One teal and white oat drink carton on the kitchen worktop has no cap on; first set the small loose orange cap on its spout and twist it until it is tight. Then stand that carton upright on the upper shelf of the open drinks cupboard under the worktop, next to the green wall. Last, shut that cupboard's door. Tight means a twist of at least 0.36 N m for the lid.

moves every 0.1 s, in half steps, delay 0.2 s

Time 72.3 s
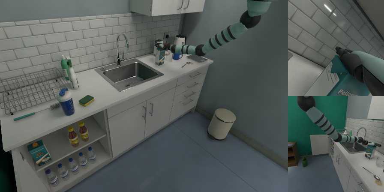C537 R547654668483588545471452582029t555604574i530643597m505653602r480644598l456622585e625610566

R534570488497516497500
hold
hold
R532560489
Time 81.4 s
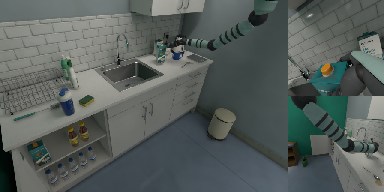C537 R552640659422547460455501589053t513514625i524582625m505582625r486582622l465581609e662608603

R524492423501518502500
R527496407501522504500t506525495r500497499l499497501
R530492398501524504500l499497501
R533492390503524503500l499498500
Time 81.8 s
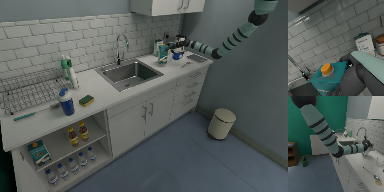C537 R557638645417548470466500594053t514514625i524582626m505582625r486582622l465580609e669622586

R535494391503526503500l499500500
R532494398501526502500i499486498l498500500
R529492403501522502500l499498500
R528492405503522503500l499499500
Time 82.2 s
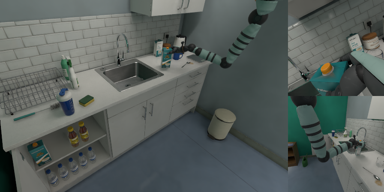C537 R564638622413547487485499599053t515514625i524582626m505582625r486582621l465580609e682632562

R526494406503522503500l498499500
R526496406501522502500l498498500
R524496410501522502500l498498500
R524496413501520502500l498498500
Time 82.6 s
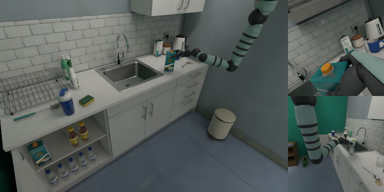C537 R571638601411546502501499600053t515514625i524582625m505582625r486582621l465580609e691634552

R518496431501516502500l498498500
R510496453501510502500l498498500
R504494476502504499500l498498500
R498494491502502499500l498498500
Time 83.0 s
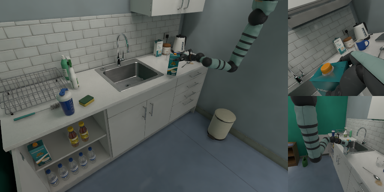C537 R576638585412545514515499599053t515514625i524582625m505582625r486581621l465579609e689634547

Rl498498500
Rl498497500
Rl498497500
Rl498498500
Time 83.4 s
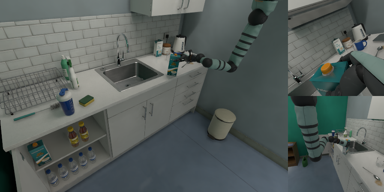C537 R577638583412545516517498599053t515514625i524582625m505582625r486581621l465579609e687634546

R498494501l498498500
R496494501l498498501
Rl498498501
Rl498498500
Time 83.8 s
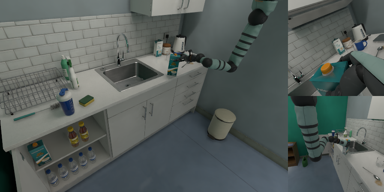C537 R576638583412545516517498599053t515514625i524582625m505582625r486581621l465579609e687634546

Rl497499500
Rl497499500
Rl497498500 B500501500
Rl497498500 B500504500
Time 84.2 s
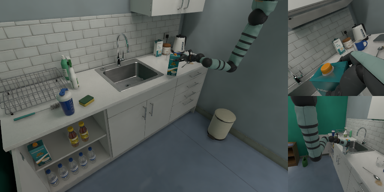C537 R576638583412545516517498599053t515514625i524582625m505582625r486581621l465580609e686634546

Rl497498500 B499507500
Rl497498500 B499512500
Rl497498500 B498517500
Ri499487499l497497500 B498521500
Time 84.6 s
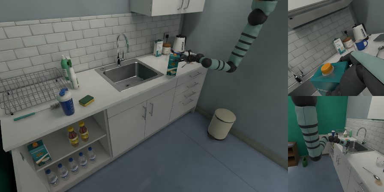C537 R575638582412545516517498599053t515514625i524582625m505582625r486581621l465580609e685634545

Rl497497500 B498525500
Rl497497500 B498529500
Ri499486498l497498500 B497533500
Ri499486498l497498501 B496537500
